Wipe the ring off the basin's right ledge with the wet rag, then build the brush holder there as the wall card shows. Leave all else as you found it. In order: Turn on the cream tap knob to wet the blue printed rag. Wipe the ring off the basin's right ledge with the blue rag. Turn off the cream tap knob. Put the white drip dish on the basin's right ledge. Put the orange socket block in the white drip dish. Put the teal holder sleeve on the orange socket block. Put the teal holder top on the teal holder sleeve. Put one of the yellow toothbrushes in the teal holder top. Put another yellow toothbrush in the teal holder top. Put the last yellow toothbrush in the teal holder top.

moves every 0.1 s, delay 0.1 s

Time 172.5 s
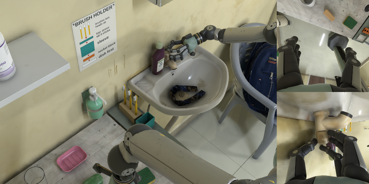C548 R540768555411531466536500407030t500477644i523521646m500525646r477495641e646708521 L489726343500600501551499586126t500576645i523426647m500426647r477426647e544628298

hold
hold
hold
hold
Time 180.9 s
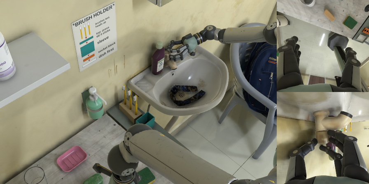C548 R539768555411531466536500407030t500477644i523521646m500525646r477495641e646708521 L489726343500600501551499586126t500576645i523426647m500426647r477426647e544628298

hold
hold
hold
hold
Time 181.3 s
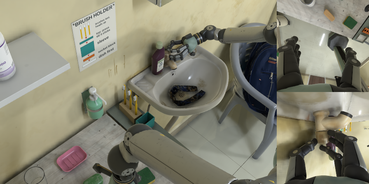C548 R539768555411531466536500407030t500477644i523521646m500525646r477495641e646708521 L489726343500600501551499586126t500576645i523426647m500426647r477426647e544628298

hold
hold
hold
hold
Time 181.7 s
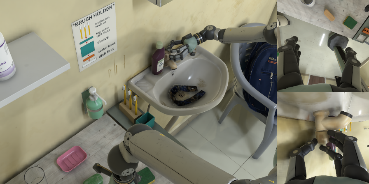C548 R539768555411531466536500407030t500477644i523521646m500525646r477495641e646708521 L489726343500600501551499586126t500576645i523426647m500426647r477426647e544628298

hold
R489497493501497500500
R490497493501501500500
R492497493500503500500
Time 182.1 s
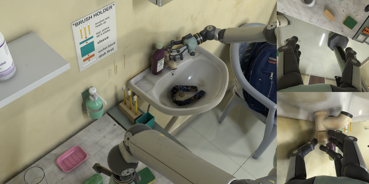C548 R539768555411531467535500406030t500477644i523521646m500525646r477495641e647707521 L489726343500600501551499586126t500576645i523426647m500426647r477426647e544628298

R493498492500505500500
R493498492501506501500e502491502
R493498492501508501500e504492502
R493498493500509501500e506493502
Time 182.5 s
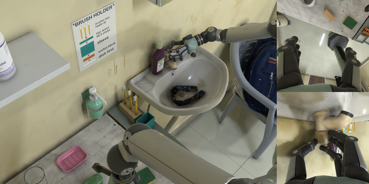C548 R539768554409532474528500404030t500477643i523522645m500525645r477495641e651702523 L488726344501600500551499586126t500576645i523426647m500426647r477426647e544628298

R493498493500509502500
R493498493501509502500
R492498493501509501500
R492498494500509501500t500522491i500486497m500487498
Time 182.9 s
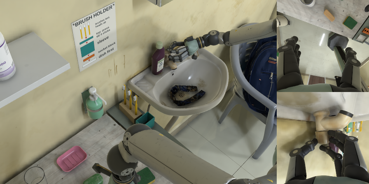C548 R540768554406532485516500401030t500477644i523521645m500525645r477495641e655698524 L488726343501600501551499586126t500576645i523426647m500426647r477426647e544628298

R492498494500510502500
R492498494501510502500
R491498495501510501500
R490498495500510501500t500518493i500489497m500489498r500502500
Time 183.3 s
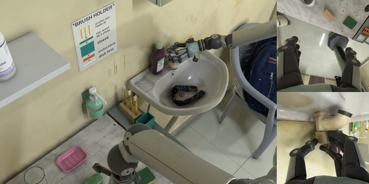C548 R540768553405532497503500400029t500478644i523521645m500524645r477495641e659696524 L489726343500600501551499586126t500576645i523426647m500426647r477426647e544628298

R489498495501510502500t500511496i500491498m500491498r500504501
R489498496501509502500t500506498i500494499m500494499r500506502
R489498496501509501500t500502500i500496500m500496500r500507503
R489498497501509501500t500499501i500498501m500499501r500507504
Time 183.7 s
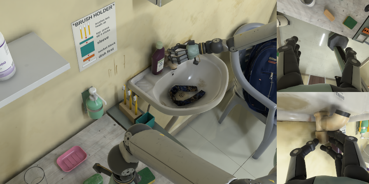C548 R540768553406532510490500401027t500479643i523520645m500524645r477498642e662696524 L489726343500600501551499586126t500576645i523426647m500426647r477426647e543628298

R489498498501509501500
hold
R491498499
hold
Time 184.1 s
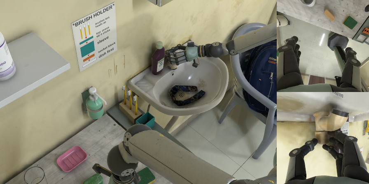C548 R540768552407532520479501402031t500476644i523522646m500525646r477504646e662696524 L489726343500600501551499586126t500576645i523426647m500426647r477426647e543628298

hold
hold
hold
hold
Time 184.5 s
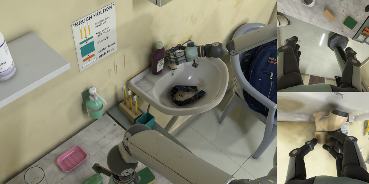C548 R540769552407532520479501402032t500476644i523522646m500526646r477505646e662696524 L488726343501600501551499586126t500576645i523426647m500426647r477426647e543628298

hold
hold
R492497500500500501500
hold
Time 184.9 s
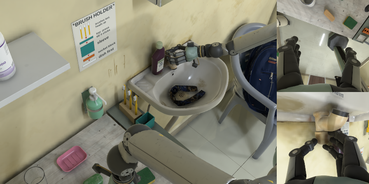C548 R540769552407532520479501402033t500476644i523522647m500527647r477505646e662696524 L488726343501600501551499586126t500576645i523426647m500426647r477426647e543628298

Rm500495499
hold
hold
hold
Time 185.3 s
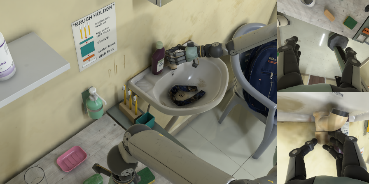C548 R540769552407532520478500402033t500476644i523522647m500527647r477505646e662696524 L488726343501600501551499586126t500576645i523426647m500426647r477426647e544628298

hold
hold
hold
hold
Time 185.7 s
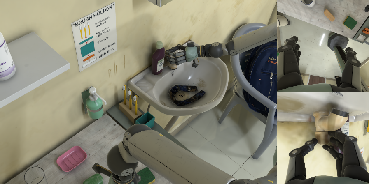C548 R540769552407532521478500402033t500476644i523522647m500527647r477505646e662696524 L488726343501600501551499586126t500576645i523426647m500426647r477426647e544628298

hold
hold
hold
hold
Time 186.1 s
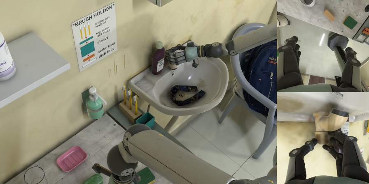C548 R540769552407532521478500402033t500476644i523522647m500527647r477505646e662696524 L488726343501600501551499586126t500576645i523426647m500426647r477426647e544628298

hold
hold
hold
hold
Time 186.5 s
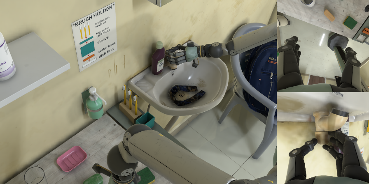C548 R540769552407532521478500402033t500476644i523522647m500527647r477505646e662696524 L488726343501600501551499586126t500576645i523426647m500426647r477426647e544628298

hold
hold
hold
hold
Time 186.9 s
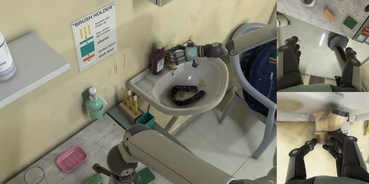C548 R540769552407532521478500402033t500476644i523522647m500527647r477505646e662696524 L488726343501600501551499586126t500576645i523426647m500426647r477426647e544628298

hold
hold
hold
hold
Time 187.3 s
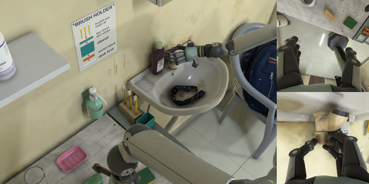C548 R540769552407532521478500402033t500476644i523522647m500527647r477505646e662696524 L488726343501600501551499586126t500576645i523426647m500426647r477426647e544628298

hold
hold
hold
hold
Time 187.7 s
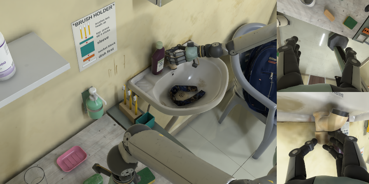C548 R540769552407532521478500402033t500476644i523522647m500527647r477505646e662696524 L488726343501600501551499586126t500576645i523426647m500426647r477426647e544628298

hold
hold
hold
hold
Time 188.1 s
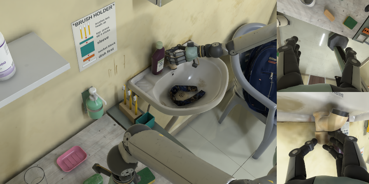C548 R540769552407532521478500402033t500476644i523522647m500527647r477505646e662696524 L488726343501600501551499586126t500576645i523426647m500426647r477426647e544628298

hold
hold
hold
hold
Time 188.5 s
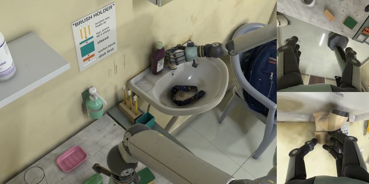C548 R540769552407532521478500402033t500476644i523522647m500527647r477505646e662696524 L488726343501600501551499586126t500576645i523426647m500426647r477426647e544628298

hold
hold
hold
hold
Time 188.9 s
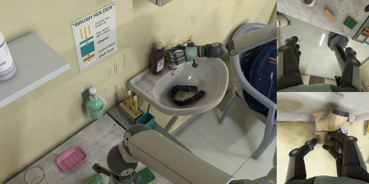C548 R540769552407532521478500402033t500476644i523522647m500527647r477505646e662696524 L488726343501600501551499586126t500576645i523426647m500426647r477426647e544628298

hold
hold
hold
hold
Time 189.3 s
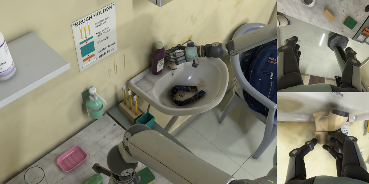C548 R540769552407532521478500402033t500476644i523522647m500527647r477505646e662696524 L488726343501600501551499586126t500576645i523426647m500426647r477426647e544628298

hold
hold
hold
hold
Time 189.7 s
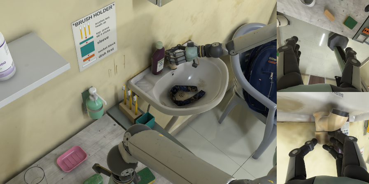C548 R540769552407532521478500402033t500476644i523522647m500527647r477505646e662696524 L488726343501600501551499586126t500576645i523426647m500426647r477426647e544628298

hold
hold
hold
hold
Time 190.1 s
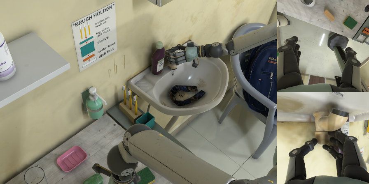C548 R540769552407532521478500402033t500476644i523522647m500527647r477505646e662696524 L488726343501600501551499586126t500576645i523426647m500426647r477426647e544628298

hold
hold
hold
hold
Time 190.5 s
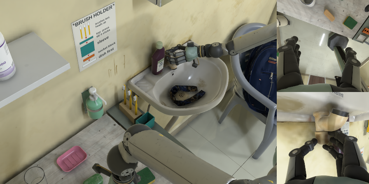C548 R540769552407532521478500402033t500476644i523522647m500527647r477505646e662696524 L488726343501600501551499586126t500576645i523426647m500426647r477426647e544628298

hold
hold
hold
hold
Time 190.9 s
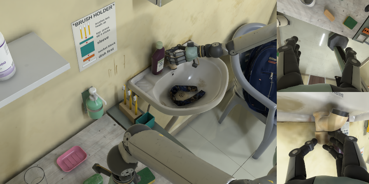C548 R540769552407532521478500402033t500476644i523522647m500527647r477505646e662696524 L488726343501600501551499586126t500576645i523426647m500426647r477426647e544628298

hold
hold
hold
hold
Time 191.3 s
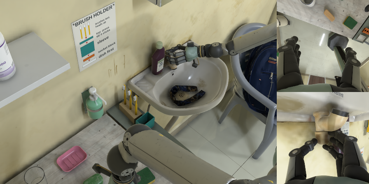C548 R540769552407532521478500402033t500476644i523522647m500527647r477505646e662696524 L488726343501600501551499586126t500576645i523426647m500426647r477426647e544628298

hold
hold
hold
hold
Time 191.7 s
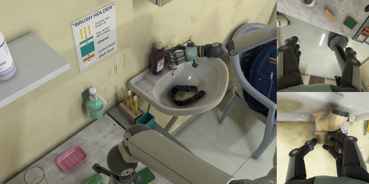C548 R540769552407532521478500402033t500476644i523522647m500527647r477505646e662696524 L488726343501600501551499586126t500576645i523426647m500426647r477426647e544628298

hold
hold
hold
hold
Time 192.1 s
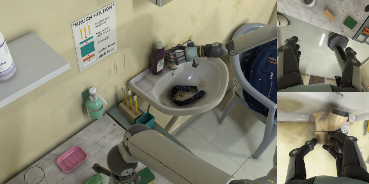C548 R540769552407532521478500402033t500476644i523522647m500527647r477505646e662696524 L488726343501600501551499586126t500576645i523426647m500426647r477426647e544628298

R493497500t500502500i500497499m500496499
R494497500501499501500t500501500i500499500m500499500
R495497500501498501500t500499500i500501500m500501500
R498497499500498501500r500501500
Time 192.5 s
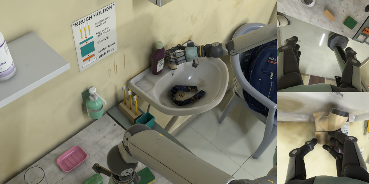C548 R540769552407532520479500402034t500475644i523522646m500527647r477505646e662696524 L488726343501600501551499586126t500576645i523426647m500426647r477426647e544628298

R504496498500497501500t500499500i500501500m500501500r500502500
R512495497500496500500t500499500i500501500m500501500r500502500
R522493492498496498500t500497500i500503500m500503500r500504500
R527493488495497495500t500493500i500507500m500506500r500509500
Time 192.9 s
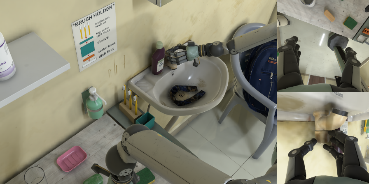C548 R541768552406531516483500401037t500473644i523523647m500528647r477506646e665695524 L488726343501600500551499586126t500576645i523426647m500426647r477426647e544628297

R523495483492499491500t500492501i500508500m500507500r500514501
R515498480490501487500i500506500m500504500r500516501
R510504480490503485500t500497501m500501500r500515501
R508510481489503485500m500499500r500513500
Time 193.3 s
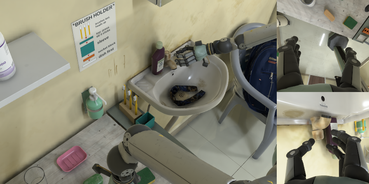C548 R551766545411544511484491402049t500467644i523530647m500534647r477518647e676690524 L488726343501600501551499586126t500576645i523426647m500426647r477426647e544628297

R508515481489504485500t500501500m500498500r500509500
R508515482490505485500m500497500
R507515482490505484500m500498500
R506515483490505485500
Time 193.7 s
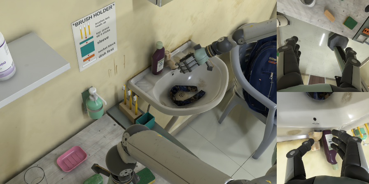C548 R554773537424564507474481405049t500466645i523531647m500533647r477530647e675687524 L488726343501600501551499586126t500576645i523426647m500426647r477426647e544628298

R504517483491506485500
R501517483491506484500
R498516483491506484500
R496516484492507484500
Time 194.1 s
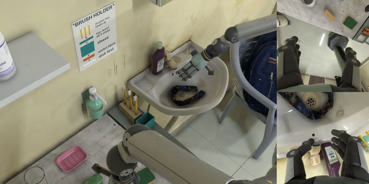C548 R556781530441581503461475411047t500467645i523531647m500532647r477531647e666686525 L488726343501600501551499586126t500576645i523426647m500426647r477426647e544628297

R494517483493507484500
R492517484493507484500e451498495
R491517484493507484500e450499491
R489516485494508484500e447504488
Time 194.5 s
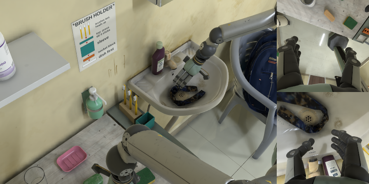C548 R554789523462592498446476419047t500467645i523532647m500532647r477531647e648685525 L488726343501600501551499586126t500576645i523426647m500426647r477426647e544628297

R488517485494508484500e448507483
R490517486495507485500e449509481
R492511489497505490500
R496507493499503494500
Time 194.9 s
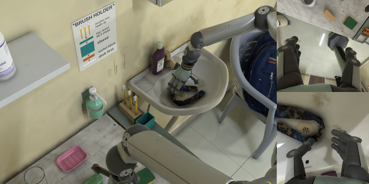C548 R549796516484598492433483428047t500467645i523532647m500532647r477531647e626687519 L488726343501600501551499586126t500576645i523426647m500426647r477426647e544628297

R500503497499502497500
hold
R501500500500500499500
hold
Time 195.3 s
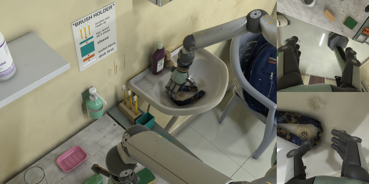C548 R548799514490599491429486431047t500467645i523532647m500532647r477531647e621689516 L488726343501600501551499586126t500576645i523426647m500426647r477426647e544628297

hold
hold
hold
hold
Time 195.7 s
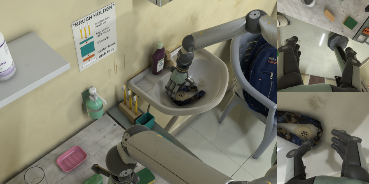C548 R548799514491599491429487430047t500467645i523532647m500532647r477531647e620689515 L488726343501600501551499586126t500576645i523426647m500426647r477426647e544628297

hold
hold
hold
hold
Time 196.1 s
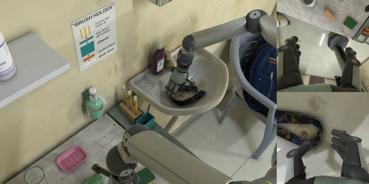C548 R548799514490599491429487430047t500467645i523532647m500532647r477531647e620689515 L488726343501600501551499586126t500576645i523426647m500426647r477426647e544628297

hold
hold
hold
hold
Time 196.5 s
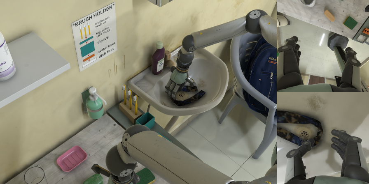C548 R548799514490599491429487430047t500467645i523532647m500532647r477531647e620689515 L488726343501600501551499586126t500576645i523426647m500426647r477426647e544628297

hold
hold
hold
hold
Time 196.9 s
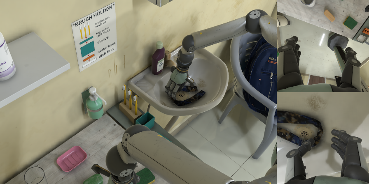C548 R548799514490599491429487430047t500467645i523532647m500532647r477531647e620689515 L488726343501600501551499586126t500576645i523426647m500426647r477426647e544628297

hold
hold
hold
hold
